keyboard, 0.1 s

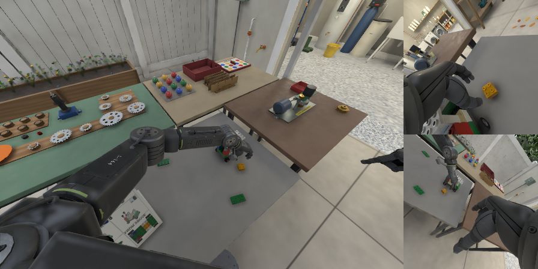R 466 340 163, 0 100 0, -42 0 91, 60, tips 13 -10 103, 13 87 105, 5 36 62, -8 34 55, -18 33 50. L 195 596 381, 1 100 0, -97 1 -23, 44, tips 13 -11 105, 20 -67 105, 5 -68 105, -8 -34 55, -18 -33 50. Base. Head 10 48. Camera 1431, 0 75 67, 100 0 0

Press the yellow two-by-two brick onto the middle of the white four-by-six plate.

L> d1 f9 s5 x1
